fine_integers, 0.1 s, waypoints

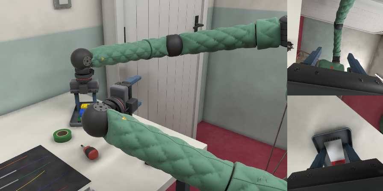R 984 -298 17, 0 3 -100, -99 14 0, 58. L 817 -29 185, -63 -77 0, 0 1 100, 80. Camera 963 734 516, -20 -89 -41, -98 22 0
98410,-29819,1697,-20477,23495,374,5761,81674,-2940,18499,14995,-5410,-5331,7959

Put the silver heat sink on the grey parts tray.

98439,-29840,3076,-20446,23448,404,5761,81623,-3016,18468,14989,-5492,-5264,7959
